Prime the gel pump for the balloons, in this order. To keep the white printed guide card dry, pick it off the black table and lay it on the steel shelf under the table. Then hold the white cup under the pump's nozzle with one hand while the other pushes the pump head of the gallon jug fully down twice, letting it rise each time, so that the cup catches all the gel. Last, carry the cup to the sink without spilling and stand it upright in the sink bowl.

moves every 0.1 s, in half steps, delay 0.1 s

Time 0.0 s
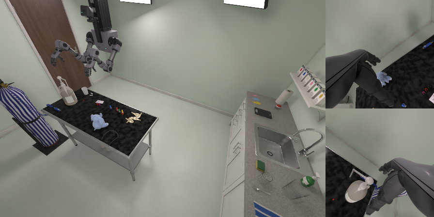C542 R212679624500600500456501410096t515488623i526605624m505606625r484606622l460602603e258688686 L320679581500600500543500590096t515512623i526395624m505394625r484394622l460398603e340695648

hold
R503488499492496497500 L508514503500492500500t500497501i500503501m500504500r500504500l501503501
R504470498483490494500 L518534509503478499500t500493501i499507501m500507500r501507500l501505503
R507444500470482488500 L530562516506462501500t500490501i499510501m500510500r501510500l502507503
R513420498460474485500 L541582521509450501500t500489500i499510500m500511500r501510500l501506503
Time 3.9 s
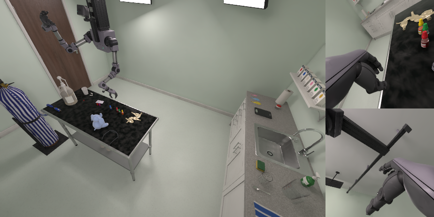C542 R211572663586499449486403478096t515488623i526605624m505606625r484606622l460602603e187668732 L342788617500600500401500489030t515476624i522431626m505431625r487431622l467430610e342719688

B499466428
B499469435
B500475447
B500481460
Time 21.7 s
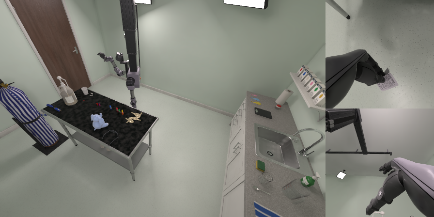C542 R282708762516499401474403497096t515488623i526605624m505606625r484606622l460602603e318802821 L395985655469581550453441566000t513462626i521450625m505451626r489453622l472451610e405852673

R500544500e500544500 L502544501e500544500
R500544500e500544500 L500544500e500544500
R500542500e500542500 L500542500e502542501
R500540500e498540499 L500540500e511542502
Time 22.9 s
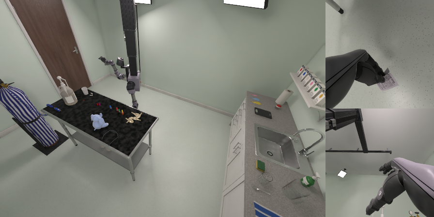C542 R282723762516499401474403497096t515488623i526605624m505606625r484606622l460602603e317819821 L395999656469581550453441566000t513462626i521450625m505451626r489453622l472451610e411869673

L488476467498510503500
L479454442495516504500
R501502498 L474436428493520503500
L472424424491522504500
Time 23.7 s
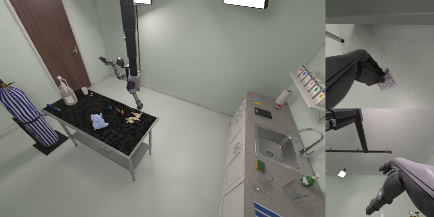C542 R282723762516499401474403497096t515488623i526605624m505606625r484606622l460602603e318819821 L386975631479586546474450582000t513462626i521450625m505451626r489453622l472451610e435859658

L469416429480522502500
L465418427478522501500
L464424426477520500500
L460436421475520499500
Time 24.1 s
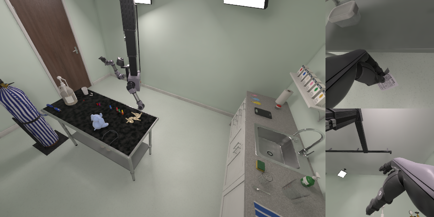C542 R282723762516499401474403497096t515488623i526605624m505606625r484606622l460602603e318819821 L379958616485592535487463592000t513462626i521450625m505451626r489453622l472451610e441851647

L459450414474520496500
L456466407474518496500
L452478402474516493500
L450490403474514493500
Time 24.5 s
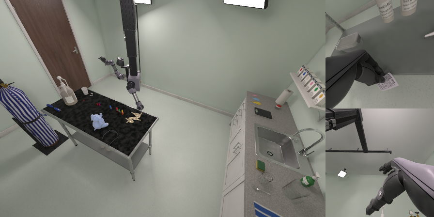C542 R282723762516499401474403497096t515488623i526605624m505606625r484606622l460602603e318819821 L372951599491597522497478597000t513462626i521450625m505451626r489453622l472451610e438849640

L447496406474514493500
L444504409476514492500
L444514416479512492500
L457534440484508495500
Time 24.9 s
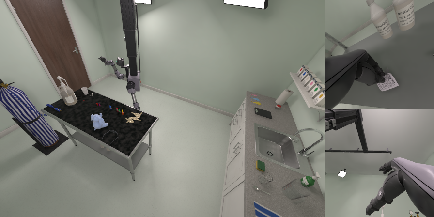C542 R282723762516499401474403497096t515488623i526605624m505606625r484606622l460602603e318819821 L360951578499600505507495600000t513462626i521450625m505451626r489453622l472451610e420855637

L472554466489506498500
L489560491
L497552501
L501538503498500499500
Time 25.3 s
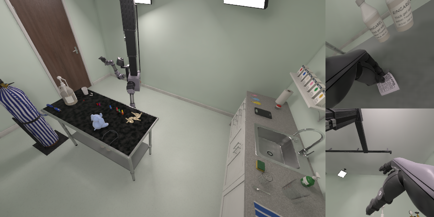C542 R282723762516499401474403497096t515488623i526605624m505606625r484606622l460602603e318819821 L356961573500600500510500599000t513462626i521450625m505451626r489453622l472451610e404861641

L500524500
hold
L504514505m500507497
hold
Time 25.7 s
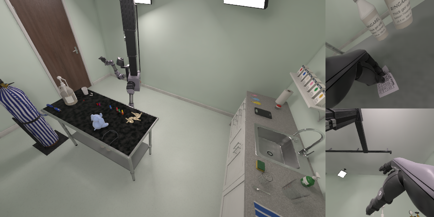C542 R282724762516499401474403497096t515488623i526605624m505606625r484606622l460602603e318819821 L356963572500600500511500599000t513462626i521450625m505451626r489453622l472451610e401861642

hold
Lt504476491i499510496
Lt503486495i500502499m500499499r499493501l499496500
Lt502504498i501487501m500485500r498482501l497485501
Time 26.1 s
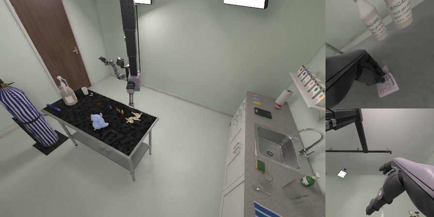C542 R282724762516499401474403497096t515488623i526605624m505606625r484606622l460602603e318819821 L356963572500600501511499599000t513462626i521450625m505451626r489452622l471451610e401861642

Lt502516499i502479501m500474502r498477501l495477500
Lt503518499i502475499m500478500r498479500l496482500
Lt503522500i502477499m500483499r499489499l498491499
Lt502518499i502482499m500485499r499495499l499494499
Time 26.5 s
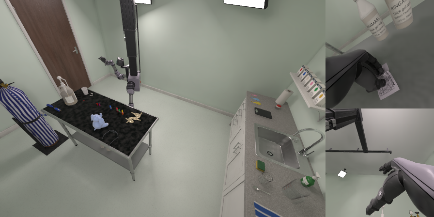C542 R282724762516499401474403497096t515488623i526605624m505606625r484606622l460602603e318819821 L356963571500600499511500599029t515473623i523429624m505430624r487427623l467429610e400861642

Lt501517500i501488500m500488500
Lt500516500l499496500
L503508511t500507502m500494501l500499500
Lt499494501i500503501m500500501r500501500
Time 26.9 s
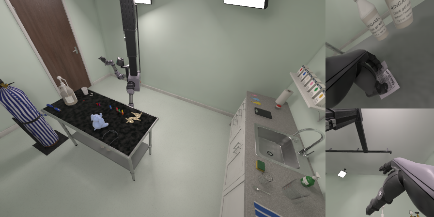C542 R282723762516499401474403497096t515488623i526605624m505606625r484606622l460602603e318819821 L356963572500600499510501599048t516484622i524420624m505421624r487426622l466425609e400861642

Lt500483500i499508501m500504501l500501500
Lt501480498i499511500m500506500
hold
Lt501489498i499509499m500504500r500502500l501503500
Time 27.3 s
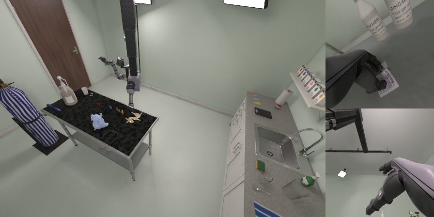C542 R282723762516499401474403497096t515488623i526605624m505606625r484606622l460602603e318819821 L356963572500600499511501599026t516467622i523426625m505425624r487427622l466426609e400861642

Lt500498500i500506500m500503500r500504500l501504500
Lt499503501i500504500m500503500r500505500l501505500
Lt499505502r500504500l501504500
Lt499505501i500501500r500503500
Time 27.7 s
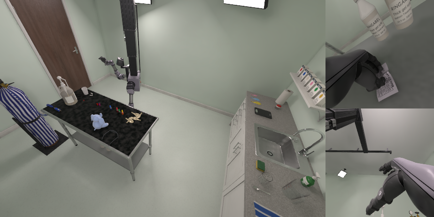C542 R282723762516499401474403497096t515488623i526605624m505606625r484606622l460602603e318819821 L356963572500600498510502599023t516467623i523429625m505429624r487432622l467431609e400861642

Lt499505501
L505508510m500500501l500501500
L504496509t499511503i500495502m500494502r500494501l499495501
L505480508t499524503i502483502m500483502r498482501l497485501
L501456506502502501500t500532501i502477500m500479501r498475501l495477498
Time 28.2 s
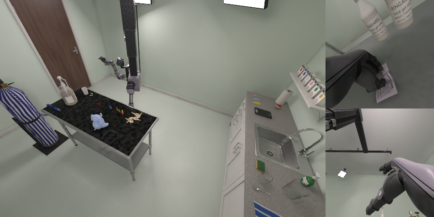C542 R282723762516499401474403497096t515488623i526605624m505606625r484606622l460602603e318819821 L356962573500600499510501599033t515474624i523426626m505426626r487430623l467429610e403861641

L498440511503504502500t500527499i502479499m500482500l495478496
L497450543510510504500m500487499r499486499l497486496
L498474583515518507500r499492498
L496492613518522509500
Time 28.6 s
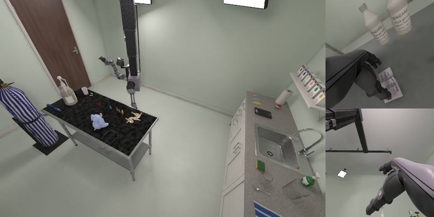C542 R282723762516499401474403497096t515488623i526605624m505606625r484606622l460602603e318819821 L356952578498600503515497599086t515504624i525402626m505404626r485405623l462404607e419857639

L496498617519524512500
L493498613519524512500
L494496612519524512500
L493494611519522512500
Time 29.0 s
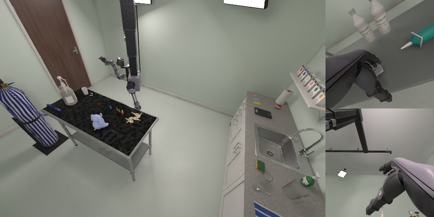C542 R282723762516499401474403497096t515488623i526605624m505606625r484606622l460602603e318819821 L354951602493598516532488594088t515505624i525402626m505402626r485402622l462404606e431856645

L493496613519522512500
L495496615518522513500
L493494613517522515500
L494492616517522515500
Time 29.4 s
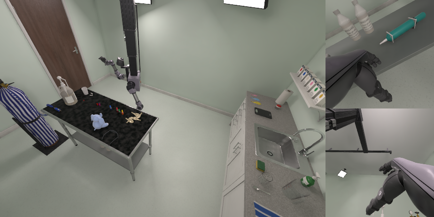C542 R282723762516499401474403497096t515488623i526605624m505606625r484606622l460602603e318819821 L353950626488595529547480586088t515505624i525402626m505402626r485402622l462404606e438856655

L496492613515520514500
L494490616512520515500
L496490613509518515500
L497492597508516514500
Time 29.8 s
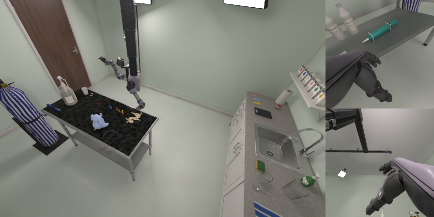C542 R282723762516499401474403497096t515488623i526605624m505606625r484606622l460602603e318819821 L352948649483591539561479576088t515505624i525402626m505402626r485402622l462404606e443857669

L499494574507512511500
L498496541
hold
hold
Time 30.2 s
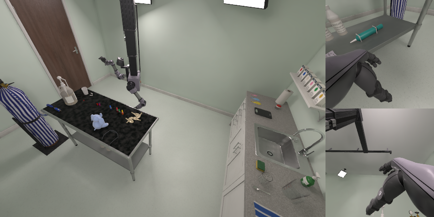C542 R282723762516499401474403497096t515488623i526605624m505606625r484606622l460602603e318819821 L352946662481588543567480571088t515505624i525402626m505402626r485402622l462404606e445857677

hold
hold
R500496500 L502498501
R500490500e500490500 L502492501e500492500
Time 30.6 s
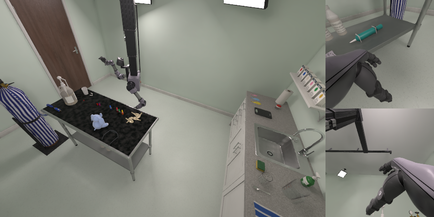C542 R282723762516499401474403497096t515488623i526605624m505606625r484606622l460602603e317819821 L351946662481588543567480571088t515505624i525402626m505402626r485402622l462404606e445857676

R500482500e500482500 L500484500e500482500
R500476500e502474501 L500476500e498474499
R500470500e502468501 L500468500e500468500
R500462500e500462500 L500462500e500460500
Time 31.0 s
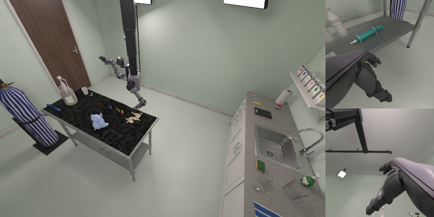C542 R282719762516499401474403497096t515488623i526605624m505606625r484606622l460602603e317814821 L352942662481588543567480571088t515505624i525402626m505402626r485402622l462404606e445852677

R500454500e500454500 L500454500e500456500
R500448500e497450498 L500448500e503452499
R500446500e495450497 L500446500e506452499
R500448500e497450498 L500448500e504454498
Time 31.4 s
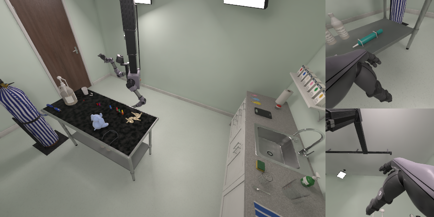C542 R282710762516499401474403497096t515488623i526605624m505606625r484606622l460602603e317804820 L352933662481588543567480571088t515505624i525402626m505402626r485402622l462404606e446842676

R500454500e498454499 L500454500e501456498
R500456500e500456500 L500456500e500456500
R500458500e500458500 L500458500e500458500
R500460500e502458501 L500460500e498458499
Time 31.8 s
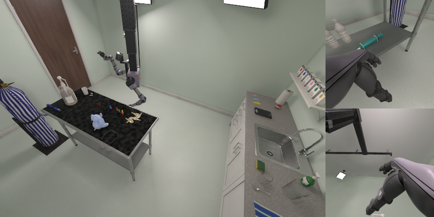C542 R282700762516499401474403497096t515488623i526605624m505606625r484606622l460602603e317795820 L352923662481588543567480571088t515505624i525402626m505402626r485402622l462404606e446833676

R500458500e500458500 L500458500e498456499
R500456500e500456500 L500456500e500456500
R500454500e500454500 L500454500e500456500
R498456499e500456500 L500456500e500456500
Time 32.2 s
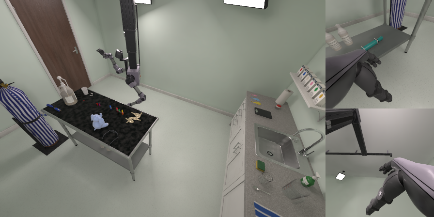C542 R282692762516499401474403497096t515488623i526605624m505606625r484606622l460602603e317788820 L352915662481588543567480571088t515505624i525402626m505402626r485402622l462404606e446827676

R500456500e500456500 L500456500e500456500
R500458500e502458501 L500458500e500458500
R500458500e502458501 L500458500e500458500
R500460500e502458501 L500460500e498458499
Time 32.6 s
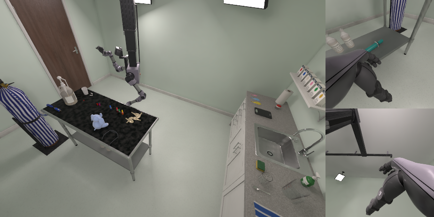C542 R282682762516499401474403497096t515488623i526605624m505606625r484606622l460602603e317777820 L352905662481588543567480571088t515505624i525402626m505402626r485402622l462404606e446816676

R500456500e500456500 L500454500e500456500
R500456500e500456500 L500454500e500456500
R500458500e500456500 L500458500e500458500
R500458500e502458501 L500460500e497458501
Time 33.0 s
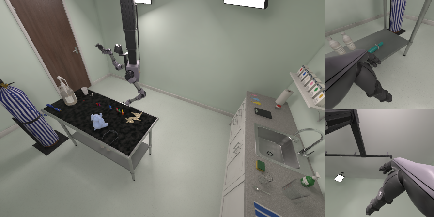C542 R282673762516499401474403497096t515488623i526605624m505606625r484606622l460602603e317769820 L352896662481588543567480571088t515505624i525402626m505402626r485402622l462404606e446807676

R500454500e500454500 L500456500e500456500
R500454500e498454499 L499454502e500456500
R500456500e500456500 L500456500e500456500
R500456500e500456500 L500456500e500456500
